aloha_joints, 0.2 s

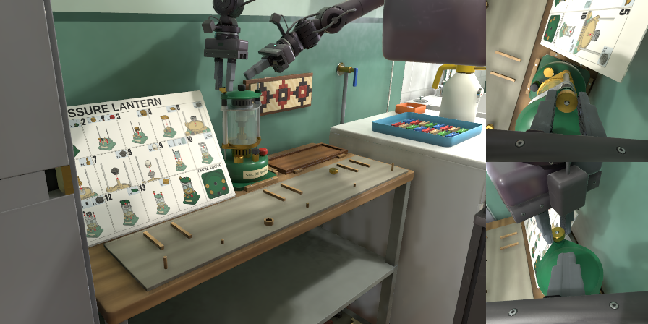R joints 96 40 -119 94 -5 19 -98, 580 11 304, 24 83 -50, 96 -28 0, 0. L joints 111 1 -133 64 -67 35 75, 589 94 278, -3 12 -99, 97 26 0, 25. Torso joints 835. Base. Camera -243 740 433, 72 -61 -33, -65 -76 0
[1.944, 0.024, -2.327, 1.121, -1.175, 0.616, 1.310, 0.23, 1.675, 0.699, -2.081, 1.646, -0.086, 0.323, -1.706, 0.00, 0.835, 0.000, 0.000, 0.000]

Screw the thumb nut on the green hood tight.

[1.955, 0.071, -2.285, 1.200, -1.159, 0.522, 0.847, 0.17, 1.655, 0.659, -2.073, 1.617, -0.078, 0.309, -1.697, 0.00, 0.834, 0.000, 0.000, 0.000]
